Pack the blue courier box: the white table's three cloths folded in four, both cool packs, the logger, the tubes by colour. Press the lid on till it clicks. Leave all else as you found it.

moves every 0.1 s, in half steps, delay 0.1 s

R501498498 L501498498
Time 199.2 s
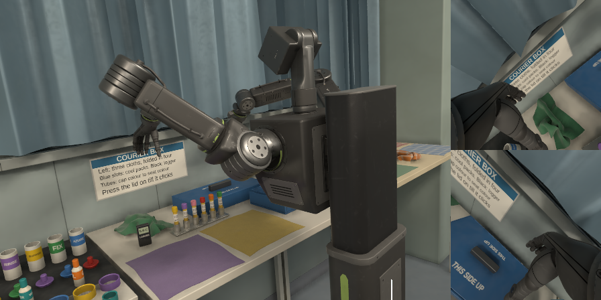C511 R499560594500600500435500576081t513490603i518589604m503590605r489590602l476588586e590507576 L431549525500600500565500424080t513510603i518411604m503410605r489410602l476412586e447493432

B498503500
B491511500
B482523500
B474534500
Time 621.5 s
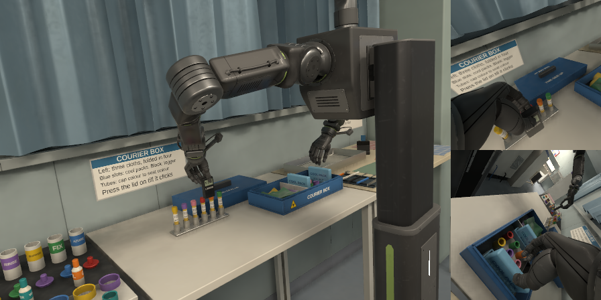C511 R595590599487598515427501432032t513517605i518562605m504562605r489562602l477563592e675506592 L477575517532593520552500414011t513473604i518449605m504450605r490450602l477453592e483501423

R519480509495514497500 L574500563
R522480510495516497500 L580500572
R524478509495518497500 L582498575
R526478511495518497500 L584498577t500482494i499510497m499504498
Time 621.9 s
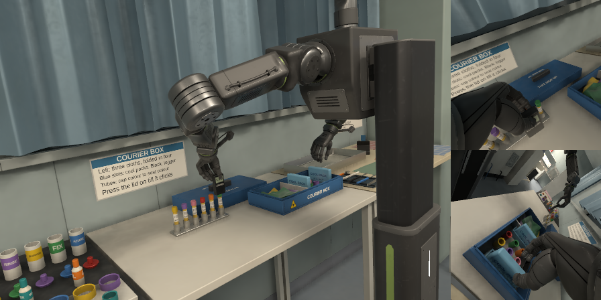C511 R598587601489598514422501437032t513517605i518562605m504562605r489562602l477563592e677502591 L488575527532593519552500415011t513473604i518449605m504450605r490450602l477453592e483513428

R526476511495518497500 L584498577500498500500
R526476511495520497500 L586500576
R526476511495520497500 L587500578
R528476510495522497500 L587500578e523592589
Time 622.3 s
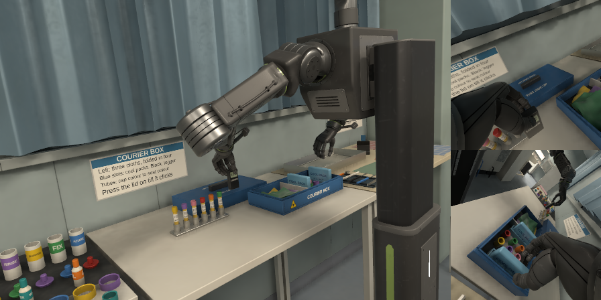C511 R602584602492599512416500445032t513517605i518562605m504562605r489562602l477563592e680497590 L501575539532593519553500415011t513473604i517449606m503449605r490451602l477453592e486530438

R529476512493522498500 L585500579
R531476512493524498500 L585500579t500483494i500512496
R531474513493524498500 L585500579
R533474513493526498500 L585498579
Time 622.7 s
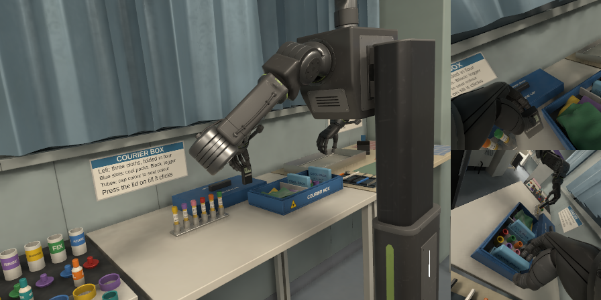C511 R606580604495599510410500456032t513517605i518562605m504562605r489562602l477563592e682491588 L514576552532593519553499415011t513473604i517449606m503449605r489450602l477453592e490543453

R533474511493526498500 L586498576
R533474511493528496500 L584500577
R533476511493526498500 L584500577e550540602
R532476509493526498500 L585500579e552532601
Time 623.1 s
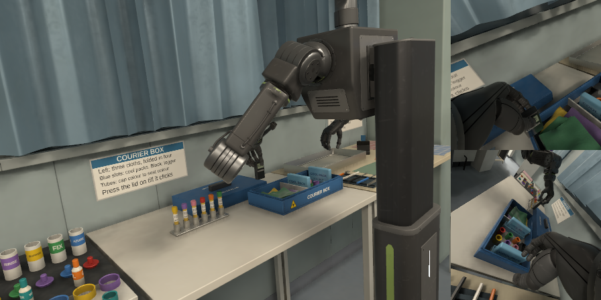C511 R611576607498600506405500469032t513517605i518562605m504562605r489562602l477563592e684485585 L527576564532593519553499415011t513473604i518449606m503449605r489450602l477453592e498552469

R530478510495526497500 L584500577e556526600
R530478508495526497500 L584502577e559522597
R530480508496526499500 L584504577e562518594
R529480506496524499500 L587504578e555504596
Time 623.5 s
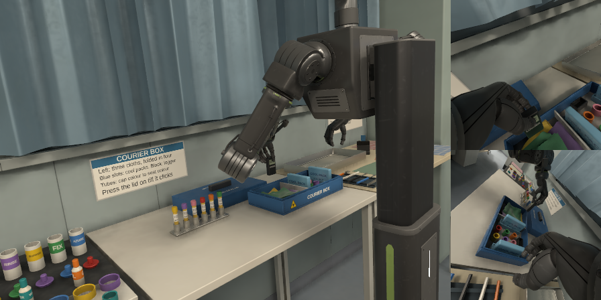C511 R616573608500600503401500483032t513517605i518562605m504562605r489562602l477563592e685480583 L540577577532593519553499415011t513473604i518449606m503449605r489450602l477453592e506555484

R529482506496526499500 L589508578e549492598
R526484504496524499500 L586510576e552488595
R525486505496524499500 L584514575502498501500e562488586
R522486504496520501500 L581518574e570490577
